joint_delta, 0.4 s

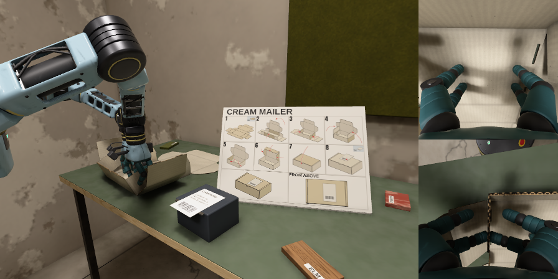R joints 119 30 -134 111 -74 56 157, 422 -128 43, 0 0 -100, -1 100 0, 40, tips 19 -28 113, 19 28 113, -19 7 105, -19 -6 106. L joints 100 14 -118 85 102 -66 -23, 478 35 16, 0 0 -100, -1 100 0, 81, tips 18 49 131, 19 -49 131, -19 -48 131, -19 52 131. Torso joints 614. Base. Camera 90 -826 374, 66 71 -26, 73 -69 -4

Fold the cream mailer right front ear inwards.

R437490520433478505475499t500500500i500500500m500492494r500509494 L489498492496492511497506t500503500i500497500m500497500r500500500 T498 B500500500
